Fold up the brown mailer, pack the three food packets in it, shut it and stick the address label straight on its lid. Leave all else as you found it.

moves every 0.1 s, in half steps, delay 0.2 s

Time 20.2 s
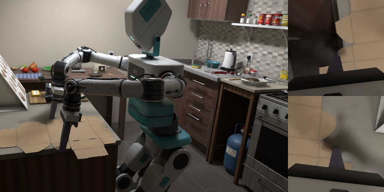C516 R393635567484598493458499591000e414561645 L430635487484598493458500591000e513560473

R522500469 L523498471
R509498490 L514498477
R497498508 L509498481
R492498512 L506498489
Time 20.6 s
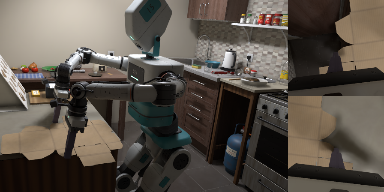C516 R400635556484598493458500591000e416561636 L438635476484598493458500591000e523562469

hold
hold
hold
hold
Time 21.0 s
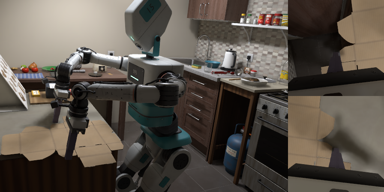C516 R400635558484598492458500591000e416561638 L439635474484598493458500591000e524562469

hold
R499502503
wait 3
R507466501500500500540 L509478496511482495500
R519436499499500503540e507462501 L522458495523464493500e504484500
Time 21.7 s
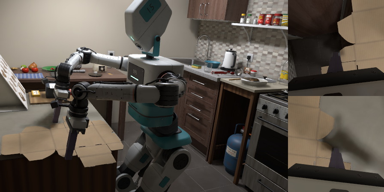C516 R399635558484598492458500591000e415561638 L439635474484598493458500591000e524562469

R551440477500500504540e513458484 L543458504532452489500
R582466453500500504540e518470456 L563474517538444487500
R599484437499498503540e523480436 L574492528541440485500
R605494435499500503540 L582502535541440485500
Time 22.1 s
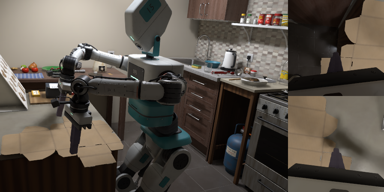C516 R410624553482598492458500591017e418554634 L447627475491599511430486570000e529561468

R605498435497500503540 L585506538541440485500
R598504433497500503540 L584508536541440485500
R573534437499500503532 L584508536541440485500
R546562444 L585508538541440483500
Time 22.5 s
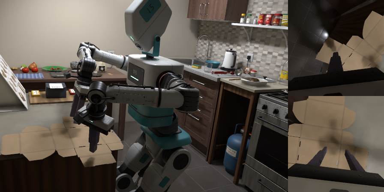C516 R432624539479597490457500591097e425552617 L465628483490592537405480525000e547566467

R520568466498500501500e517530463 L583508539541440483500
R504556490 L581506538540442486500
R498532501 L572506533536450487500
R499528503 L555508523528460490500
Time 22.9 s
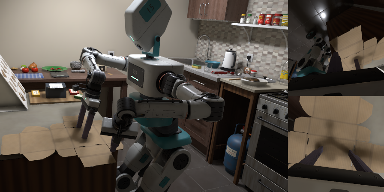C516 R438634531478597490458500591109e429557608 L481629490480582554402489482000e564571470

L529506512517478493500
hold
L499500498
hold
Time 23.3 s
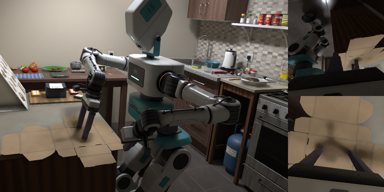C516 R438634531477597489458500591109e429557608 L492630495470573562410499457000e582575478

hold
hold
L496502495
hold
hold
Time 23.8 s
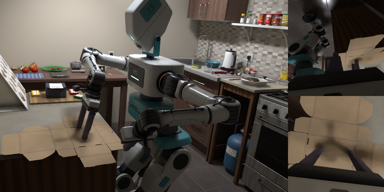C516 R438634531477597489458500591109e429557608 L492630495471573562409500458000e582575478

hold
L499566498e493506499
L495624509
L474606556
L453550600
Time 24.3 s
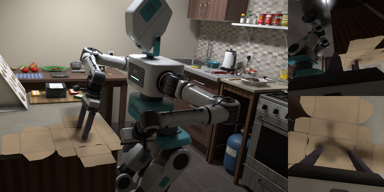C516 R438634531477597489458500591109e429557608 L491635495471573562409500458000e581576477

L455496595
L470460564503500501500
L480448536510500504500
R499528503 L490454522519500509500
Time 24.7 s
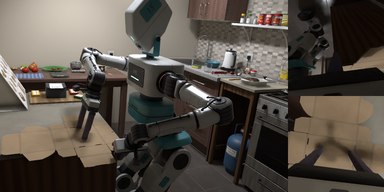C516 R438634531477597489458500591109e430557608 L484648511471573562409500458000e574575474

L501460513524500512500
L509464507526500511500
L501456502518500506500
L486446497
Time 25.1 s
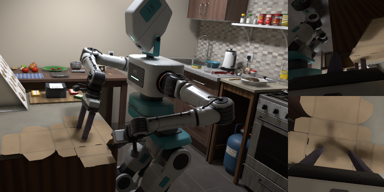C516 R438634531477597489458500591109e429557608 L482638516467564570409500458000e576575475

L468448490
L454454484
L439452489
L429452497
